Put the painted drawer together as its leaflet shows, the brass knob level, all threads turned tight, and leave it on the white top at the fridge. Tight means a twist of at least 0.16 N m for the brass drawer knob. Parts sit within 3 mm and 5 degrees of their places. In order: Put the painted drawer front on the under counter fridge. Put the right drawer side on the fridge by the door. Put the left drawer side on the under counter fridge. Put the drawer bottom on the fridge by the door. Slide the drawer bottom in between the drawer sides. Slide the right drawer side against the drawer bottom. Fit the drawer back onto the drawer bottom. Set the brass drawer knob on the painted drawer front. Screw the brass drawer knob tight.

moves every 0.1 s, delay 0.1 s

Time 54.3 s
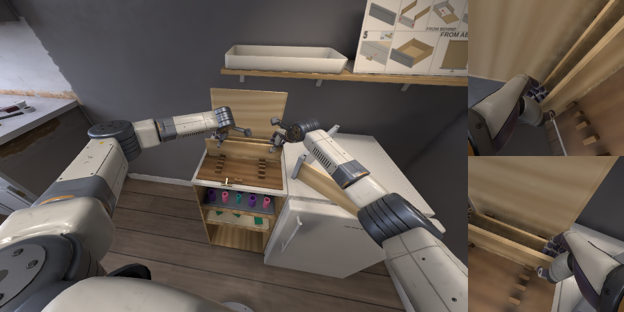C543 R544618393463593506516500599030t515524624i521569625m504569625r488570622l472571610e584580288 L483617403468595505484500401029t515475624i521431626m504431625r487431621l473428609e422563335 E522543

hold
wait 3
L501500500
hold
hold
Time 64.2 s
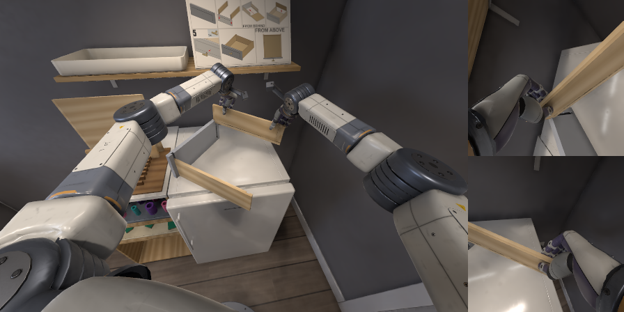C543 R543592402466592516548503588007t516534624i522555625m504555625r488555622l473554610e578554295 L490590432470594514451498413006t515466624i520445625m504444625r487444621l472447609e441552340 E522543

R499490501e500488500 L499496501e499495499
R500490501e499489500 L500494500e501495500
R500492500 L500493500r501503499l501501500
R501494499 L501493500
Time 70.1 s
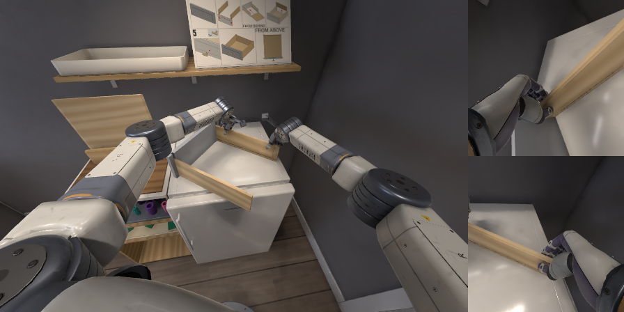C543 R543621402467593516548502588011t516531625i522556625m504557626r488556622l473555609e575567294 L490620432471595514452499412011t514467624i520442625m503442626r487441621l471447609e442565339 E522543

R500501500t500490500i500514500m500513500r500514500l499513500 Lt501510500i500488500m500488500r500490500l500483500
Rt500492500i500511500m500511500l500511500 Lt500508500i500490500m500491500r500491500l501481500
Rt500497500r500509500 Lt500504500i501494500m501494500l502486499
Ri499502500l500507500 Ll501495500
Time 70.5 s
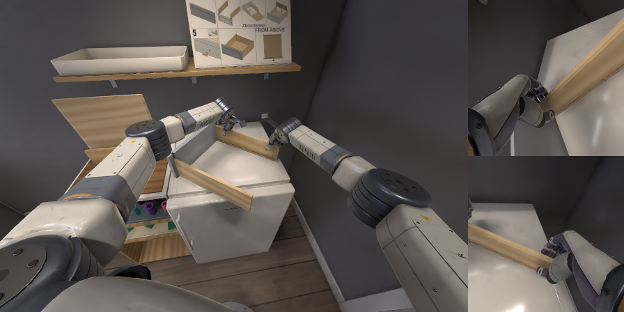C543 R543621402467593517548502588031t516523625i522568625m504568625r488568622l473566609e575567294 L490621432471595514452499412029t515476624i520432625m503431626r487432621l471430609e442565339 E522543

Rl499505500 Ll501500500
R500498500t499501500 L500498500l500501500
R500488499 L500488499
R500477498 L500477498
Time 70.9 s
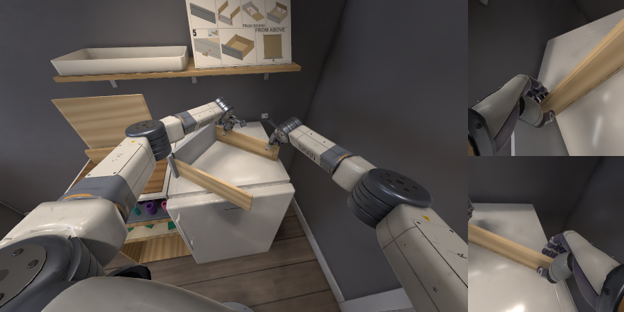C543 R543619402467593517548502588030t515524625i521569625m504569626r488569622l473571609e576567294 L490619432471595514452499412029t515476624i521431626m504431626r487431621l472429609e442564339 E522543

R500470493 L499470494
R499469488e521482495 L499468488
R499467482 L498467481
R498466476 L498466476
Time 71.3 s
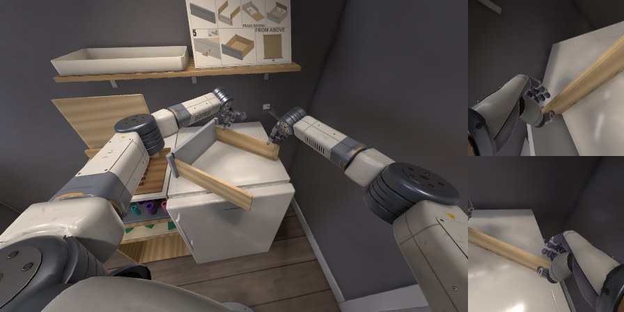C543 R543607398467593517548501588030t515524625i521569625m504569626r488570622l472571609e584560293 L490606427471595515452499412029t515475624i521431626m504431626r487431621l472429609e435559339 E522543

R497467469499498501500 L497467470499499500500
R495469464499496501500 L496468464499497500500e473484494
R494473461499494500500 L495473460499494500500e474485493
R494478460500492500500 L494478459499492501500
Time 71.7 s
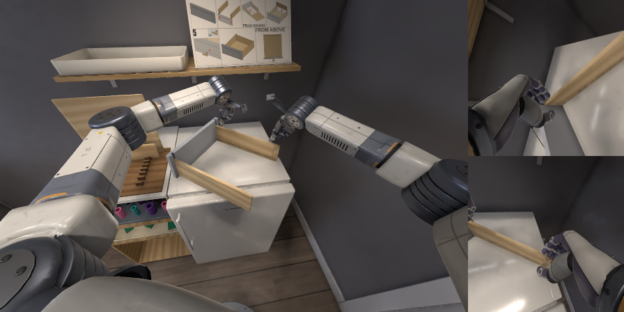C543 R541594384466593515544502590030t515524625i521569625m504569626r488570622l472571609e596554287 L488594413471595514456499410029t515475624i521431626m504431626r487431621l472429609e424553336 E522543

R494484463500491500500e526490484 L493484463499491501500
R494489469499492500500e521492486 L494489469499492500500
R495493477499493500500 L496494477499494500500
R497496485499495500500 L497497485499495500500
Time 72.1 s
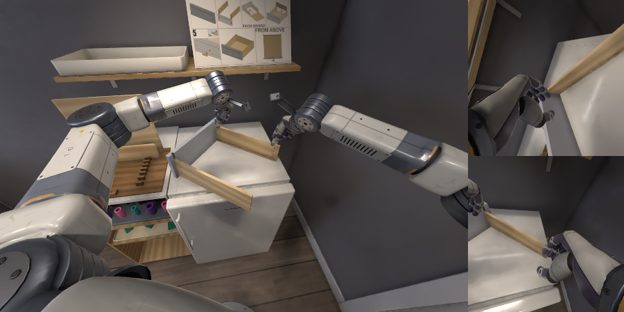C543 R539588371465593512534501594030t515524625i521569625m504569625r488570622l472571609e605551282 L486588400469595510465499406029t515475624i521431626m504431626r487431621l472429609e418551334 E522543

R499499492 L499499493
L500500498
hold
hold
hold
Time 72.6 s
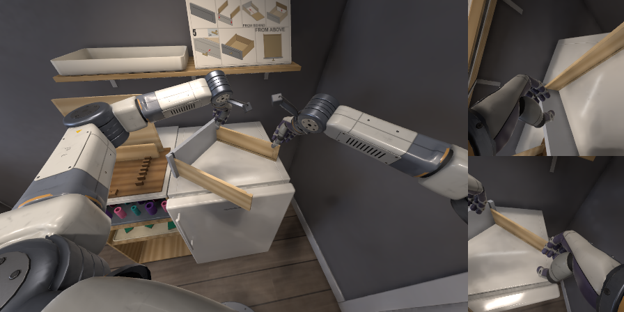C543 R539588369464593511533502595030t515524625i521569625m504569625r488570622l472571609e606551281 L485588398469595509468498405029t515475624i521431626m504431626r487431621l472429609e418551334 E522543

B499502503
B495509511
B490518523
B484528535
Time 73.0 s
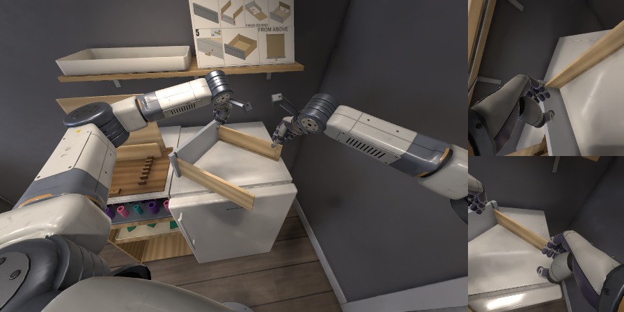C543 R538588369464593510532502595030t515524625i521569625m504569626r488570622l472571609e604551281 L485588398468594509468498405029t515475624i521431626m504431626r487431621l472429609e416551334 E522543

R493498500 B479537547
B476546556
B475554564
R499500500500500500500 B475559569
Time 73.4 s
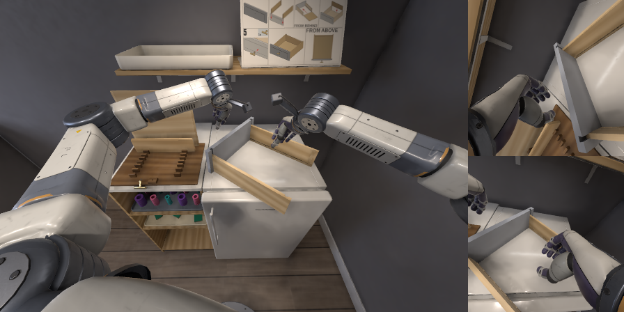C543 R538588369464593510532502595030t515524625i521569625m504569626r488570622l472571609e606551281 L485588398469595509468498405029t515475624i521431626m504431626r487431621l472429609e417551334 E522543

B476564572
B480566573
B484566573
B488562569
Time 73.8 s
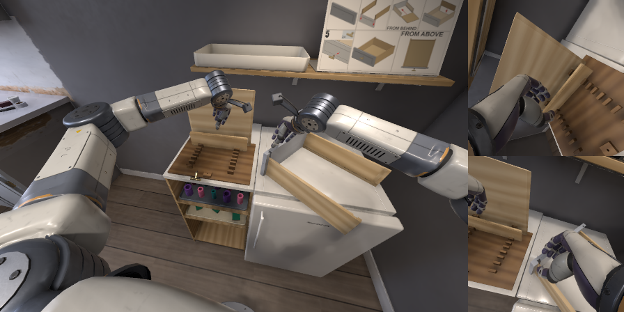C543 R539588369464593510532502595030t515524625i521569625m504569626r488570622l472571609e607551281 L485588398469595509468498405029t515475624i521431626m504431626r487431621l472429609e418551334 E522543

B492558564
B496552556
B498543547
B499533537
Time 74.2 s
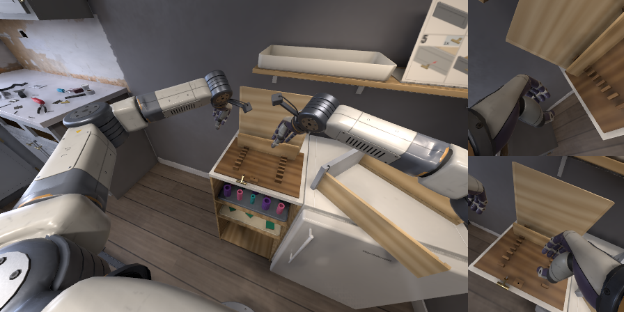C543 R539588368465593510532502595030t515524625i521569625m504569626r488570622l472571609e607551280 L486588398470595509468498405029t515475624i521431626m504431626r487431621l472429609e419551334 E522543

B501522525
B501511512
hold
hold
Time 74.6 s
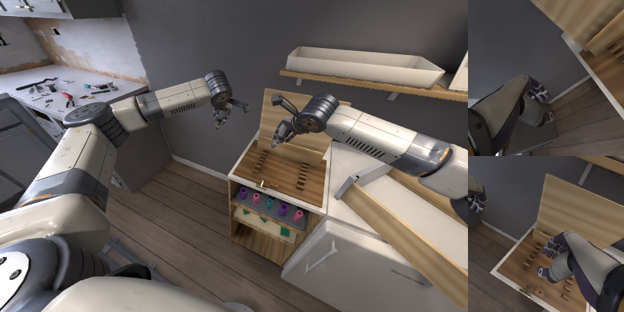C543 R539588368464593510532502595030t515524625i521569625m504569626r488570622l472571609e607551280 L486588398470595509468498405029t515475624i521431626m504431626r487431621l472429609e418551334 E522543

hold
hold
hold
hold
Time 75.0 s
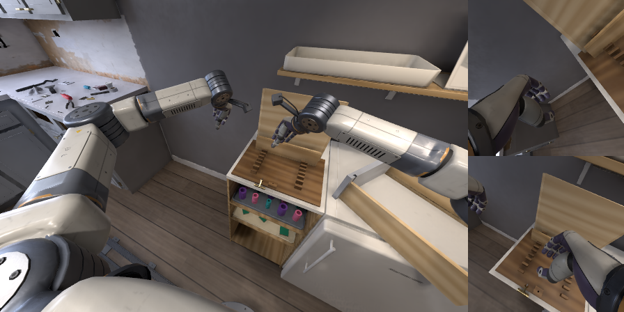C543 R539588369464593510532502595030t515524625i521569625m504569626r488570622l472571609e607551281 L485588398469595509468498405029t515475624i521431626m504431626r487431621l472429609e418551334 E522543

hold
hold
R516498499502501504500t500497500i500503500m500503500r500503500l500503500 L503498504499499492500t500503501i500496500m500497500r500496500l500496500
R531497499504502508500 L505497509497498484500
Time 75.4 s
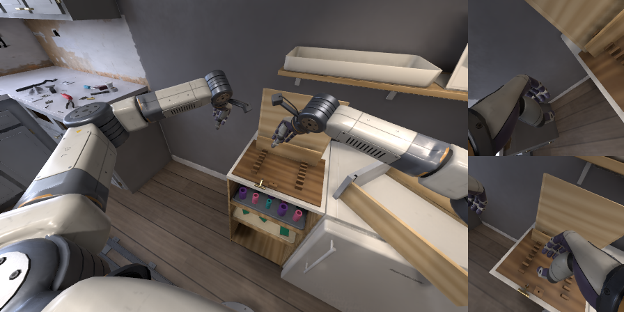C543 R540588369463592511533502595031t515524625i521569625m504570625r488570622l472572609e608552279 L486588399473596508468499405031t515476624i521431626m504430626r487430621l472428609e418551334 E522543

R540497499505503510500i500503500l500503500 L506496511497497481500t500503500i500497500l500497500
R539498499505502510500r500501500 L508496510497497481500
R538497500505502510500 L508497510497497481500
R538497499505503510500e522509473 L507498510496497480500
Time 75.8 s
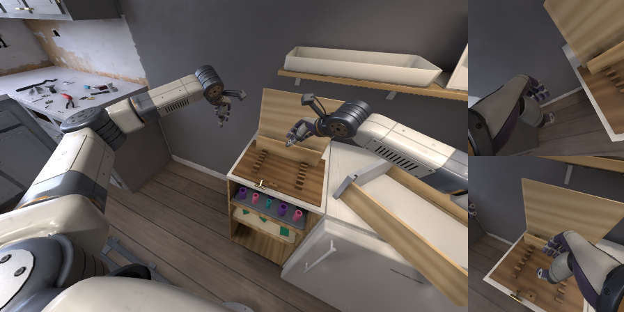C543 R555586369451585519536500593036t515522625i521572625m504572626r488573622l473575609e618557269 L490586403499600503472503404036t515479624i521428626m504428626r487427622l472425609e415554333 E522543

R538497499505503510500e519507475 L506498511497497480500
R537497499505502510500e517509475 L507497510497496480500
R538498499505502510500e515509476 L507497510497496480500
R538498499505503510500 L507498510497497481500
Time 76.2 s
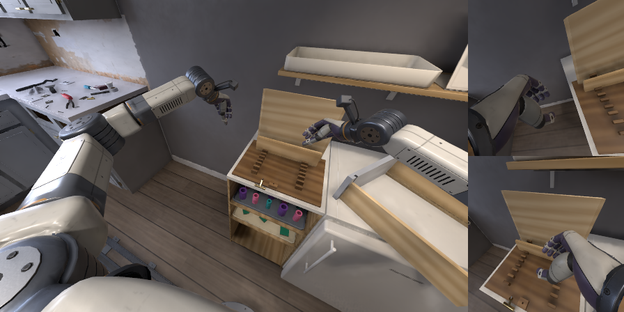C543 R571585368440576527539499592036t515521625i521572625m504572626r488573622l473575609e626561259 L494585407527596499478505403036t515479624i521428626m504428626r487427622l472425609e413558332 E522543

R538497500505503510500 L507498510497497481500
R537498500504502510500 L508499510497497480500
R537498502505502511500 L509500511497497480500
R534499504505503511500 L511501512497497480500
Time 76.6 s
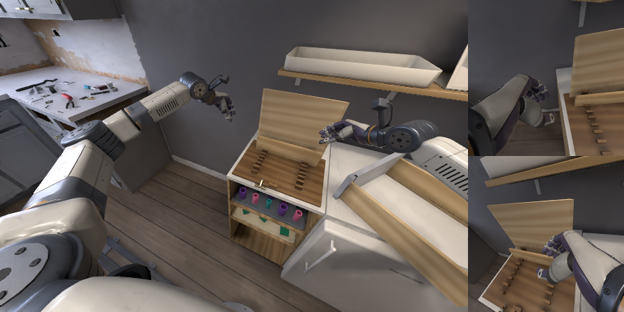C543 R586583369431564533542498591036t515521625i521572625m504572626r488573622l473575609e629565251 L498584411552585497483506402036t515479624i521428626m504428626r487427622l472425609e412563331 E522543

R532501508505503510500 L515502512497497481500e505510501
R530502511505503510500 L517503513496497480500
R527503514505502510500 L519504514496497480500
R526504516505502510500 L521506514497497481500
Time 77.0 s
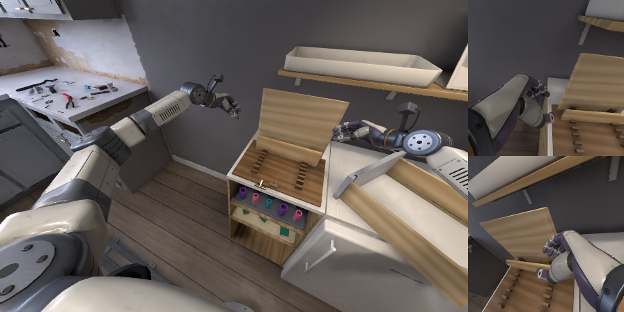C543 R598583373424551540546499589036t515521625i521572625m504572626r488573622l473575609e628571250 L506584416574567495489505401036t515479624i521428626m504428626r487427622l472425609e415568331 E522543

R525504518505503510500 L523506514497497481500
R524504518505503510500 L523506514497496481500
R523504517504503509500 L522506514497496481500
R522505516504503509500 L521506513497497482500
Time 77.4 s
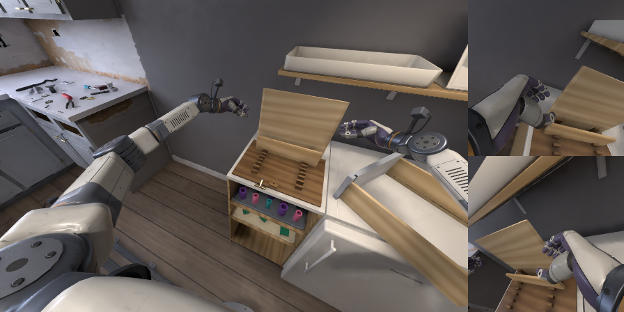C543 R608584380419537546549499587036t515521625i521572625m504572626r488573622l473575609e623577256 L516586422589545496495502400036t515479624i521428626m504428626r487427622l472425609e424576332 E522543

R519504514504502508500 L518506512498498484500
R515503511503502506500 L515505510498498487500
R510502508502502504500 L511503506499498491500
R506501505502501503500 L507501503499498494500
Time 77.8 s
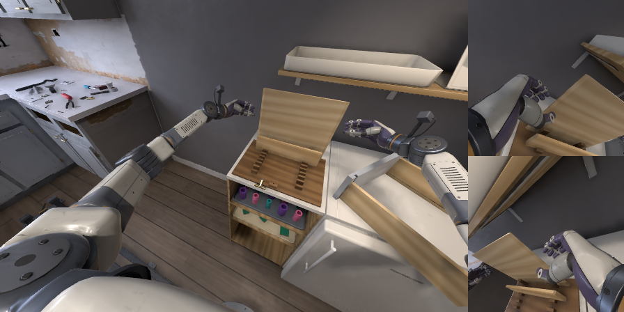C543 R614585385418528549552500586036t515521625i521572625m504572626r488573622l473575609e618580262 L522587426596528497497500400036t515479624i521428626m504428626r487427622l472425609e433583332 E522543

R503500502 L503501501
hold
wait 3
R501500500
hold
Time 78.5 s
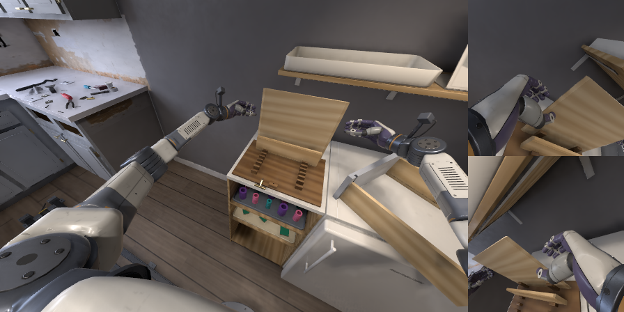C543 R615585386417526550552500586036t515521625i521572625m504572626r488573622l473575609e617580263 L523587426597525498498500400036t515479624i521428626m504428626r487427622l472425609e434584332 E522543

R501499500
hold
hold
hold
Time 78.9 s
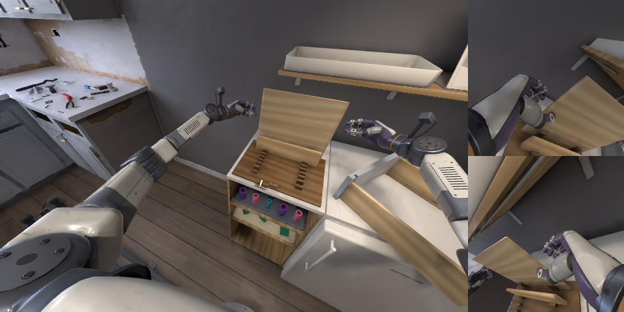C543 R615585386417526550552500586036t515521625i521572625m504572626r488573622l473575609e617580263 L523587426597525498498500400036t515479624i521428626m504428626r487427622l472425609e434584332 E522543

R490504506 L507501500
R480507512 L513503500
R474509516e490501511 L518504500
R475508516 L516505501500500501500
R475508515 L517504500
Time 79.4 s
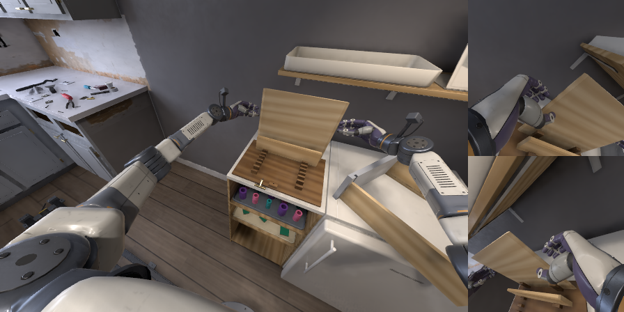C543 R608588391417526550552500586036t515521625i521572625m504572626r488573622l473575609e613581267 L528588426597525498498500400036t515479624i521428626m504428626r487427622l472425609e439584333 E522543

R475508515500500501500 L516505499
R478507514 L516504499
R481506512 L515504500
R487504508 L512503500
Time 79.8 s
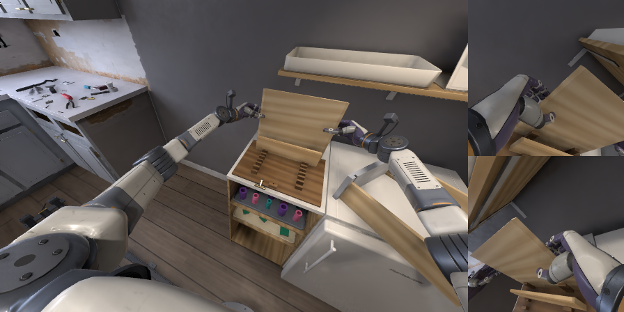C543 R598591397417525550552500586036t515521625i521572625m504572626r488573622l473575609e608582272 L535590426597526498498500400036t515479624i521428626m504428626r487427622l472425609e444584333 E522543

R492503504 L508502500
L504501500
hold
hold
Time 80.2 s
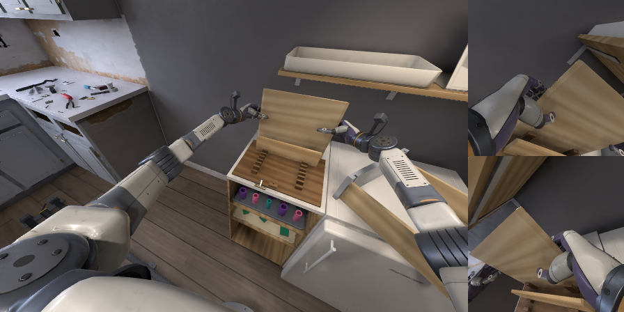C543 R595592398417525550552500586036t515521625i521572625m504572626r488573622l473575609e607583273 L538591426596526498498500400036t515479624i521428626m504428626r487427622l472425609e446584334 E522543

L500500500500501500500
hold
hold
hold
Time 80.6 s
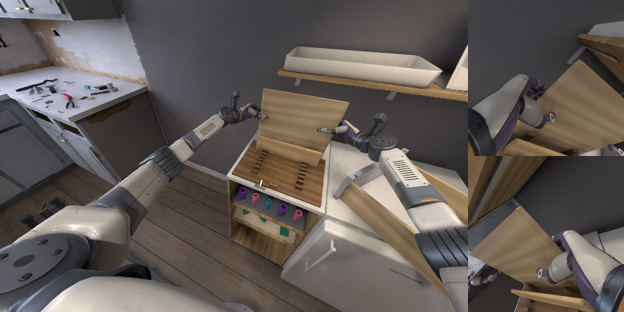C543 R595592398417525550552500586036t515521625i521572625m504572626r488573622l473575609e607583273 L538591426596526497497500400036t515479624i521428626m504428626r487427622l472425609e447585334 E522543

Rt500506500i500495500m500494500r500495500l500495500 Lt500494500i500506500m500506500r500505500l500506500
hold
Ri500495500m500494500r500495500l500495500 Li500506500m500506500r500505500l500506500
Rt500505500i500495500m500494500r500495500l500495500 Lt500496500i500506500m500506500r500505500l500505500
Rt500505500i500495500m500494500r500495500l500495500 Lt500496500i500506500m500506500r500505500l500505500
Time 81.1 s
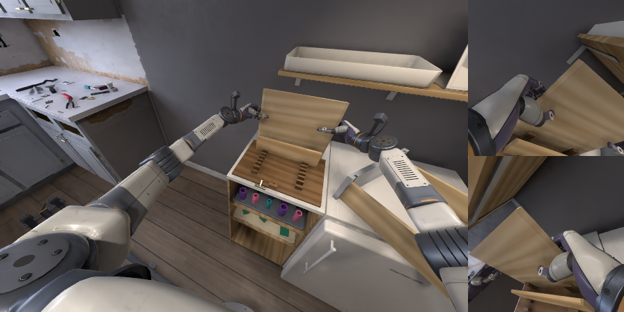C543 R595592398417525550552500586024t515527625i521567625m504566626r488567622l473570609e607583273 L538591426596526497497500400024t515473624i521434626m504434626r487432622l472431609e447585334 E522543

Ri500495500m500494500r500495500l500495500 Lt500496500i500506500m500506500r500505500l500505500
Rt500504500i500495500m500494500r500495500l500495500 Lt500496500i500506500m500506500r500505500l500505500
Rt500505500i500495500m500494500r500495500l500495500 Lt500496500i500506500m500506500r500505500l500505500
Rt500505500i500494500m500494500r500494500l500495500 Lt500496500i500506499m500506499r500505500l501501500
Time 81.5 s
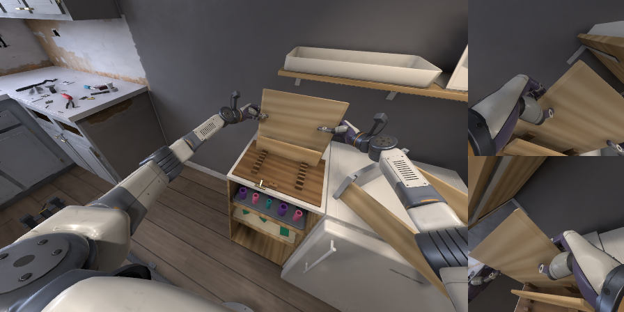C543 R595592398417525550552500586012t515532625i521561626m504558626r488561622l473563609e607583273 L538591426596526497497500400012t515469624i521442626m504442626r487439622l472437609e447585334 E522543

Rt500505500i500494500m500494500r500494500l500495500 Lt500498500i500507499m500506499r500505500l501499500
Rt500500499i500494500m500495500r500494500l500495500 Lt501493498i500504499m500502499r500509500l501501500
Ri500494499m500499499r500495500l500495500 Lt502480492i499509496m500505497r501503499
Rt502516495i500494497m501495497r500494500l500493500 Lt504467484i499514492m501508495r501506497
